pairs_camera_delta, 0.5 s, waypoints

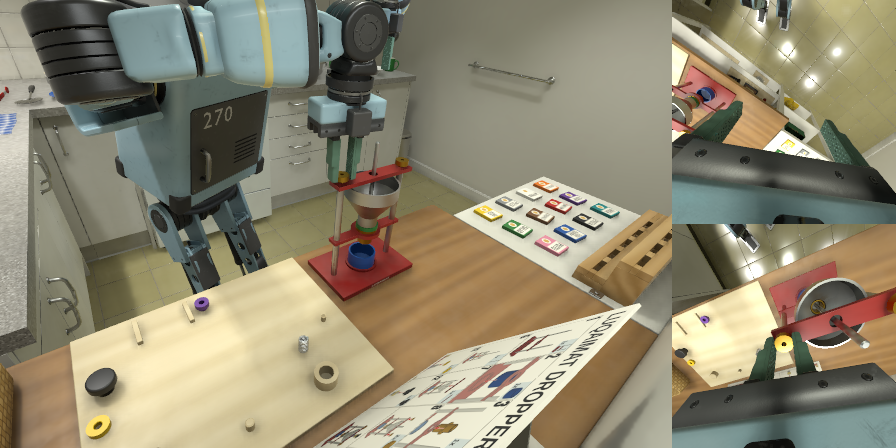R 10 -87 571, -7 83 56, 88 -22 43, 24. L 97 -377 818, -6 83 56, 48 -46 74, 110. Base. Camera 488, 6 -83 -56

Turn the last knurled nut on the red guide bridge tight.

R: position x=+0 y=+0 z=+0 rotation rx=-4.7 ry=+52.1 rz=+35.5 grip=-6 | L: position x=+0 y=+0 z=+0 | base forward=+0 left=+0 turn_left=+0.0
